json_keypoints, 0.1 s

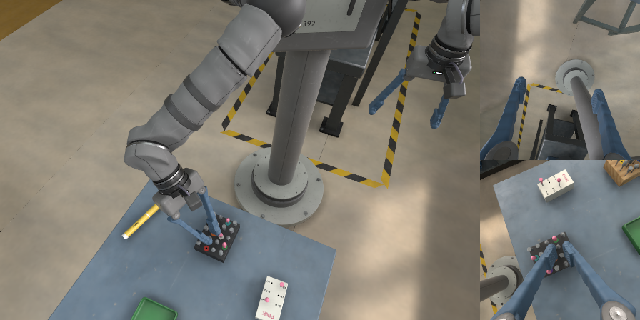R 619 -348 80, 37 38 -85, 73 -69 1, 12. L 416 120 230, 0 0 -100, -37 -93 0, 124. Camera 860 -294 734, -56 4 -83, 7 100 0
{"right": {"points": [574.3, -393.5, 181.2, 607.7, -337.1, 79.4, 630.9, -359.1, 79.8]}, "left": {"points": [416.0, 120.5, 349.9, 389.2, 53.6, 229.9, 442.6, 187.3, 229.8]}}

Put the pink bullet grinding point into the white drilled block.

{"right": {"points": [586.9, -386.4, 193.9, 609.2, -332.5, 87.8, 635.8, -350.3, 89.2]}, "left": {"points": [416.2, 120.6, 349.8, 389.4, 53.6, 229.9, 442.8, 187.4, 229.7]}}
